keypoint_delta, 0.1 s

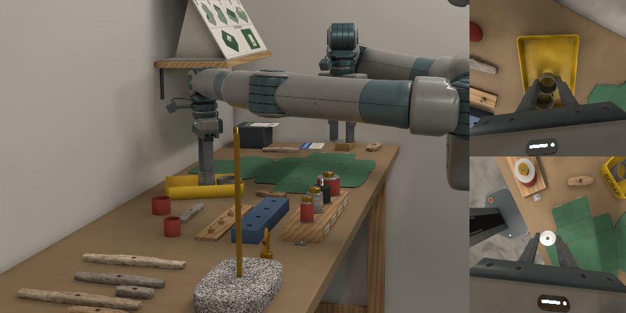R 272 347 2012, 0 100 0, -69 0 72, 42. L -84 451 2015, 0 100 0, -24 0 97, 44. Base. Camera 1290, 0 19 98, 100 2 0

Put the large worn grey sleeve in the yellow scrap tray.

R500500500494500507507500493 L500513499496499515503499486 B500500500
